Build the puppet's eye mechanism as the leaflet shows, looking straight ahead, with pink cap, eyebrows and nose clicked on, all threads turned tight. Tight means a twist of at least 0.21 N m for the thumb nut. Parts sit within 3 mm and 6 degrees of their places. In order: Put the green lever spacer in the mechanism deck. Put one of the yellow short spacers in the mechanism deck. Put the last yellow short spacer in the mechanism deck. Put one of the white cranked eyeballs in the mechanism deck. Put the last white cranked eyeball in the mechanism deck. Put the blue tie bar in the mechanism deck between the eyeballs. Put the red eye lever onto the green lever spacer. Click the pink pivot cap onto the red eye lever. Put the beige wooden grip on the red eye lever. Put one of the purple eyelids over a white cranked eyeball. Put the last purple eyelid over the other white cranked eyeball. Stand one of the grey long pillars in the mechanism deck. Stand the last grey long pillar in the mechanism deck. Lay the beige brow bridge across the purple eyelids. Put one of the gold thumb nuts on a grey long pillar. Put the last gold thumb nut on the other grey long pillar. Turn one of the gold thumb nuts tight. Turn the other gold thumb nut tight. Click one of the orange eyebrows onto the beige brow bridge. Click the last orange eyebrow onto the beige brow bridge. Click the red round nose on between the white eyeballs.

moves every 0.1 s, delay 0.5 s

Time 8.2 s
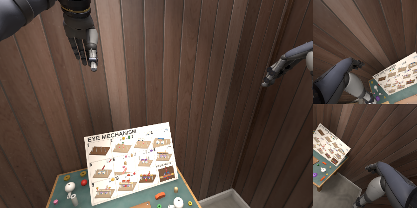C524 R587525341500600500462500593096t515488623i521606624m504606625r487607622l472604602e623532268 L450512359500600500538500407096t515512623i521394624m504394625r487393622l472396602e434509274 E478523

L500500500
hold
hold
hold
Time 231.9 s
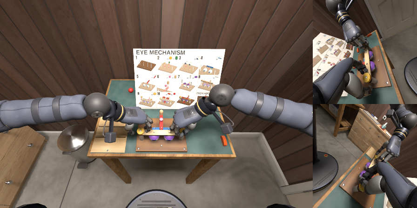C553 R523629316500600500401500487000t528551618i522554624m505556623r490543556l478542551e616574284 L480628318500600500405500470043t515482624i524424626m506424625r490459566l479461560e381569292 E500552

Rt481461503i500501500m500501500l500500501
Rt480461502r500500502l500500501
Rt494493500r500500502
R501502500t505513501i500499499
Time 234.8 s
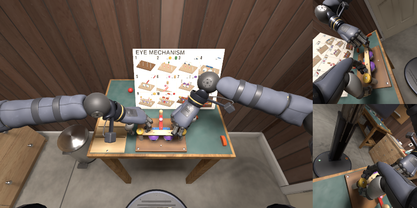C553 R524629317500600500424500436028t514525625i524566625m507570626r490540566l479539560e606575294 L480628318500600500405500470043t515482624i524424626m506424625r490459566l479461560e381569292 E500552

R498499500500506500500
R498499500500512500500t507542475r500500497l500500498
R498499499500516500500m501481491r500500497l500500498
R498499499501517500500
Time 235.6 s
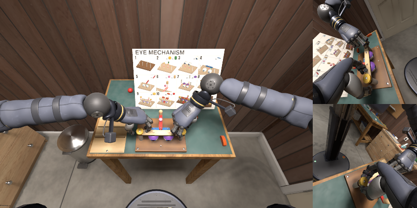C553 R525629317501600500416500446019t512532623i525566624m504565623r491540560l479540554e608575292 L480628318499600500405499470043t515482624i524424626m506424625r490459566l479461560e380569291 E500552

hold
hold
R498499500500508500500t515541476i494477490r500502499l500500499
R498499500500514500500
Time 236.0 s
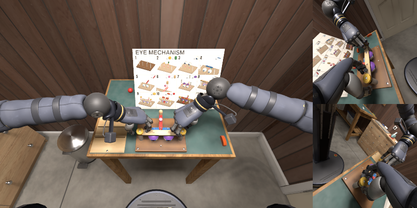C553 R525629317500600500406500467018t508532622i526565624m505565623r490541557l478541552e612575287 L480628318500600500405499470043t515482624i524424626m506424625r490459566l479461560e380569292 E500552

R498499500501517500500
R498499501501517500500t519540476e507495493
R497499502501511500500
R498498503501505500500t523539478i494479491m500481492
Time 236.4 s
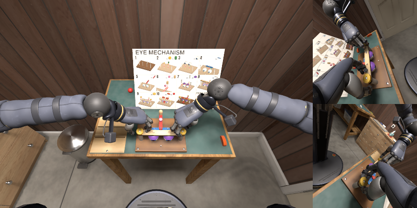C553 R525629317500600499404500472018t508532622i526565624m505565623r490542556l478542551e613575286 L480628318499600500405499470043t515482624i524424626m506424625r490459566l479461560e380569291 E500552

hold
Rt525539478i494481492
R499500500500500500500
hold
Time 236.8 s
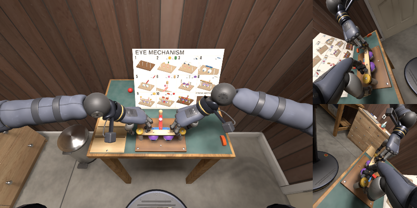C553 R525629317500600499400500490017t503532621i526563624m505566623r490543556l478542551e616573283 L480628318499600500405499470043t515482624i524424626m506424625r490459566l479461560e380569292 E500552

hold
hold
Rt521536483i495482492m500484494 Lt500498500i500503500m500502500
Rt511515496i497493498m500493498 Lt500491499i500505499m500504499l500500499
Rt500499500i500501500m501500500 Lt500499500i500502500m500501500l500501500
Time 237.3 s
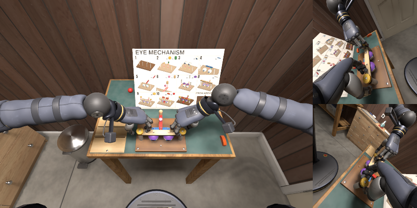C553 R525629316500600498401500489018t504532621i525563624m505566623r490543556l478542551e616573283 L480628318499600500405499470043t515482624i524424626m506424625r490459566l479461560e380569292 E500552

R499500501t501498500i500502500m500502500 Lt501490499i499506499m500505499r500500499l500500499
Rt501498500i500504500m500503500 Lt500502501i500499501m500500501r499500500l500500501
Rt502497500i500505500m500504500 Li500499500
Rt506491501i500509501m501509501r500498504l500499503 Lr500500501
Rt511490502i499510501m501510502r500499503
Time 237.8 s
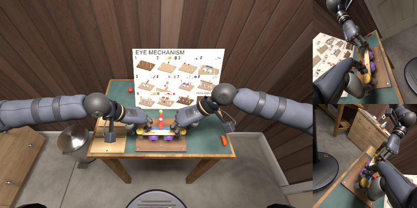C553 R525629316500600498401500489018t503532621i525563624m504566623r490543556l478542551e616573283 L480628318499600500405499470038t515480624i524427625m506426625r490459566l479461560e380569292 E500552

Rt509494502i498510501m502510502r500498507l501498506
Rt506499501i497507501m502509502r500500504l501500504
Rt502501501r500500504
Rt502501501m501506502r500500502l500500502
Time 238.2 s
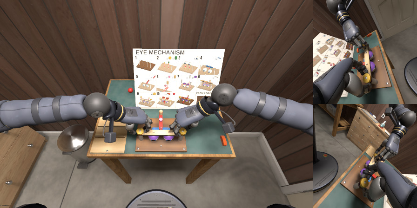C553 R525629316500600499400500490026t503527622i526568624m505569623r490543556l478542551e616573283 L480628318500600500405500470035t515478625i523428625m506427626r490459566l479461560e380569292 E500552

Ri498501500r500500502
Ri498500500
Ri499499500m500504502r500499501l500500501
Ri499498500r500499501
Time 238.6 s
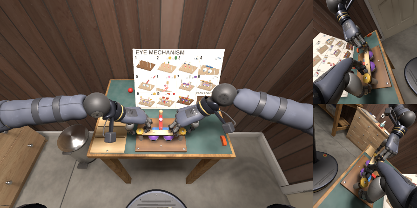C553 R525629316500600499400500491043t514520624i524578625m507578624r490541562l478540557e616573283 L480628318500600500405500470037t515479625i523428625m506427626r490459566l479461560e380569292 E500552

Ri499498500
Ri499497500m500504502r500500501l501499501
R500501501i500496500m500503502r500500501 L500499501
R499490502501502499500i501496500 L498490500
R501479503501503499500 L495479500
R515480501m499497499 L481476499500497500500l500500499
R533490499500502500500m499493499 L466478499500495500500
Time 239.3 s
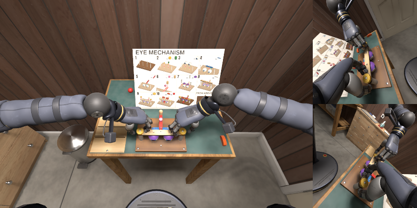C553 R525629316500600499400500490043t515521625i523578626m507579625r490540565l478540559e617573283 L480628318500600500405500470037t515479625i523428625m506427626r490459566l479461560e380569292 E500552

R543504498m500492499 L457482498500494500500
R546514497500502500500m500495499 L455485498500494500500
R547519498500502500500 L455488498499494500500
R547520499500502500500 L455488500499494500500
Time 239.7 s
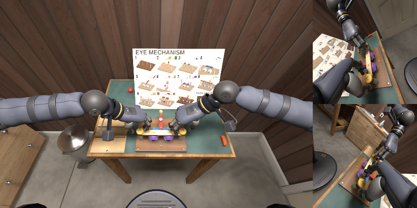C553 R525624317500600500400500493042t515521625i523573626m507581627r490540566l479539560e617571283 L479624318500600500405500470037t515479625i523428625m506427626r490459566l479461560e379567291 E500552

R547521499500502499500 L454488499500494500500
R546520499500502499500 L455488498500495500500
R543519498500502500500 L461489498500495500500
R538518499500502500500 L470491500500496500500
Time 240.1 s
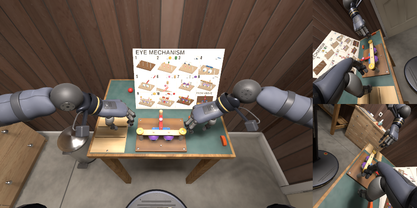C553 R541625316500600500400500496038t515521625i524573626m506573626r490540566l479539560e625568271 L462616318500600500408500462037t515479625i523428625m506427626r490459566l479461559e368560277 E500552

R526517500 L483495501
R513515500 L494499501
R505509500
R501503500
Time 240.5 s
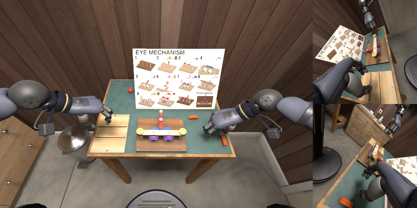C553 R562634316500600500400500499037t515521625i524573626m506573625r490540566l479539560e631564258 L443611317500600500411500454037t515479625i523428625m506427626r490459566l479461559e360554257 E500552

hold
hold
hold
hold
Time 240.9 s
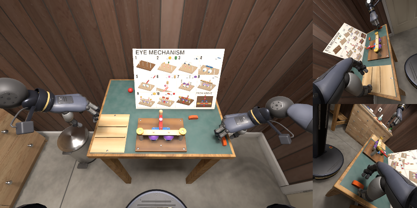C553 R573641315500600500400500500037t515521625i524573626m506573625r490540566l479539560e632564254 L434608317501600500413501451037t515479625i523428625m506427626r490459566l479461559e358552250 E500552

R500503500
R500507500e499500504
R500511500
R500512500
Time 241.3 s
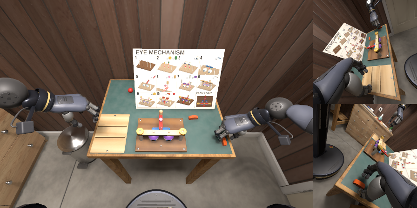C553 R574642315500600500400500500037t515521625i524573626m506573625r490540566l479539560e632564254 L434608317500600500413500451037t515479625i523428625m506427626r490459566l479461559e358552250 E500552

R500510499
R500506500
R500503500
hold
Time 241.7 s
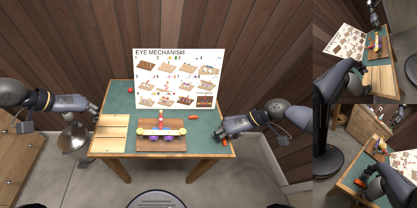C553 R574643315500600500400500500037t515521625i524573626m506573625r490540566l479539560e632564255 L434608317500600500413500451037t515479625i523428625m506427626r490459566l479461559e358552250 E500552

hold
Rt500504500i500495500m500496500
Rt500505500i500494500m500495500
Rt500505500i500494500m500495500
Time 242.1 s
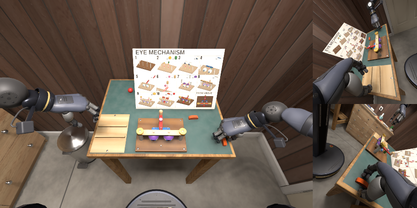C553 R573647315500600500400500500037t515521625i524573626m506573625r490540566l479539560e631565256 L434608317500600500413500451037t515479625i523428625m506427626r490459566l479461559e358552250 E500552

Rt500505500i500494500m500495500
Rt500505500i500494500m500495500
Rt500505500i500494500m500495500
Rt500505500i500494500m500495500
Rt500505500i500494500m500495500
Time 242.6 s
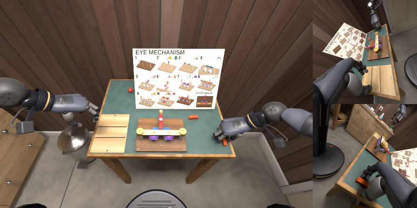C553 R574647315500600500400500500029t515524625i524568626m506569625r490540566l479539560e631565256 L434608317500600500413500451037t515479625i523428625m506427626r490459566l479461559e358552250 E500552

Rt500505500i500494500m500495500
Rt500501500i500498500m500495500
Rt500505498i499496498m500498499
Rt501513496i499494497m500496497r500500498l500501498
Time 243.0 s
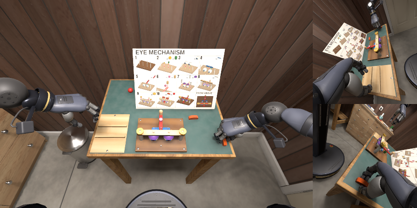C553 R574647315500600500400500500017t515530625i524561626m506563625r490540566l479539560e631565256 L434608317500600500413500451037t515479625i523428625m506427626r490459566l479461559e358552250 E500552

Rt502519494i498491497m500494497r500500497l501500497
Rt502519494i498491497m500493497l501500497
R500498500r500500497l501500497
R500489500i498490496m499492496r500500497
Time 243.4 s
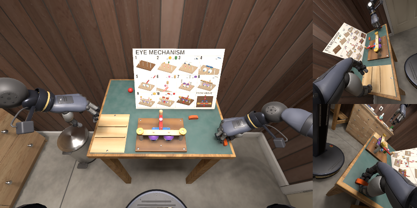C553 R574647315500600500400500500012t515531625i524557626m506558626r490540566l479539560e631565256 L434608317500600500413500451037t515479625i523428625m506427626r490459566l479461559e358552250 E500552

R500478500r500500497l500500498
R499463500r500500497l500500498
R495452500500503500500
R480456500500511500500r500501497l500501498
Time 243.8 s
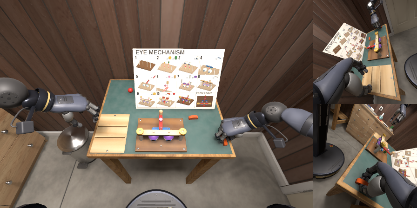C553 R574647315500600500400500500009t515534624i524557626m507559625r490540563l479539557e631565256 L434608317500600500413500451037t515479625i523428625m506427626r490459566l479461559e358552250 E500552

R465469500499520500500
R457483501500525500500
R454492502500527500500r499501499l500501499
R454496501500527501500
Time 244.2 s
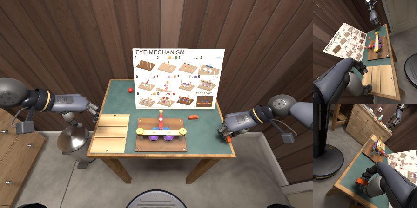C553 R573635315500600500400500501009t515534625i524557626m506558625r491540560l479539554e632562254 L434608317500600500413500451037t515479625i523428625m506427626r490459566l479461559e358552250 E500552

R455497500500526501500
R456497500500525500500r500501499l500501499
R454497501500527500500
R451497502500529500500
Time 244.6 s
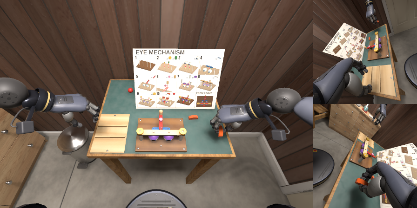C553 R559624316501600500405501530009t515534625i524557626m506558625r491541557l479540552e633559252 L434608317500600500413500451037t515479625i523428625m506427626r490459566l479461559e358552250 E500552

R448496503501531500500
R446495503501533500500
R445495503501533501500e424540556
R445497502501533500500e414534550
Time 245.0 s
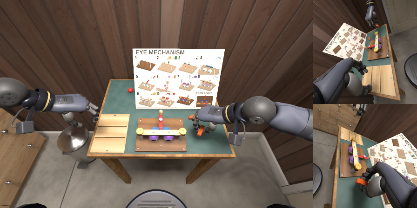C553 R536622316501600499426501567009t515534625i524557626m506558625r490542556l478542551e627569267 L434608317500600500413500451037t515479625i523428625m506427626r490459566l479461559e358552250 E500552

R449500501500531499500e414527537
R455504500500527499500
R471511500500517500500
R489516499500507500500
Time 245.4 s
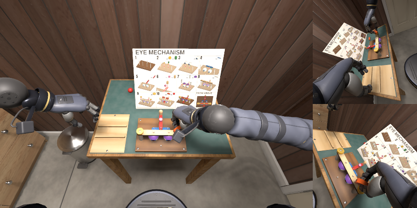C553 R516621317500600500459500591009t515534625i524557626m506558625r490542556l478542551e611583284 L434608317500600500413500451037t515479625i523428625m506427626r490459566l479461559e358552250 E500552

R500512500
hold
hold
R499500500
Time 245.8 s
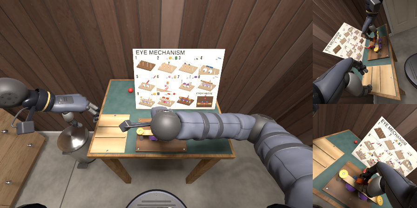C553 R496621318500600500499500600009t515534625i524557626m506558625r490542556l478542551e576595301 L435608317500600500413500451037t515479625i523428625m506427626r490459566l479461559e359552250 E500552

hold
hold
R501500500500501500500
R500501500500505500500
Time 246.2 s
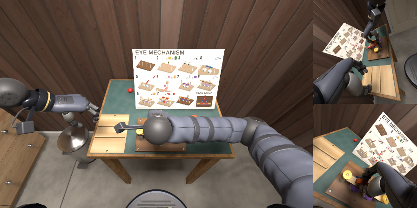C553 R495625318500600500502500600009t515534625i524557626m506558625r490542556l478542551e572598300 L434608317500600500413500451037t515479625i523428625m506427626r490459566l479461559e358552250 E500552

R499502500500507500500
R499503500
R500505500
R501506500
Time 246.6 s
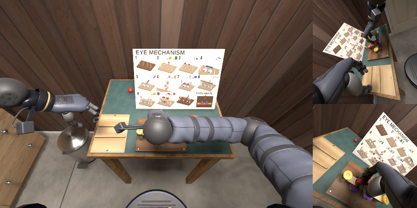C553 R495626318500600500502500600009t515534625i524557626m506558625r490542556l478542551e572598300 L434608317500600500413500451037t515479625i523428625m506427626r490459566l479461559e358552250 E500552

R501504500
hold
R500501500
hold
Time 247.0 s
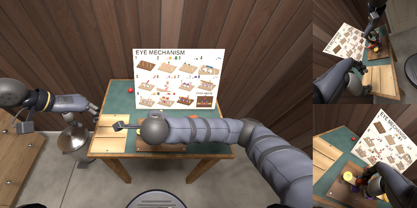C553 R495627318500600500509500600009t515534625i524557626m506558625r490542556l478542551e570600299 L434608317501600500413500451037t515479625i523428625m506427626r490459566l479461559e359552250 E500552

Rt503519494m500493497r500501499
R500502500t504528489i497486495m499489495r500501500
R500505500t505532485i497484493m499487493
R500508500t505533485i497483493m499486493
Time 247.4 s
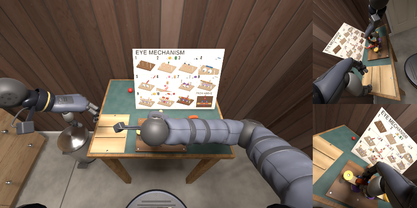C553 R494628318500600500509500600009t515533625i524557626m506558625r490542556l478542551e570600299 L434608317500600500413500451037t515479625i523428625m506427626r490459566l479461559e358552250 E500552

R501510500
R501512500
R500513500
R500515500
R500515500499500499500
hold
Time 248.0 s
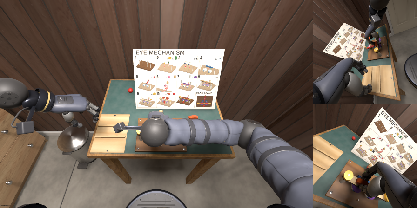C553 R494629318500600500509500600008t515534624i524556626m506558624r490543556l478542551e570601299 L434608317500600500413500451037t515479625i523428625m506427626r490459566l479461559e358552250 E500552

hold
R500502501499500499500t504531486
Rt504529488i497486494m499488495
R500501500499499499500t503526489i497486494m499489495
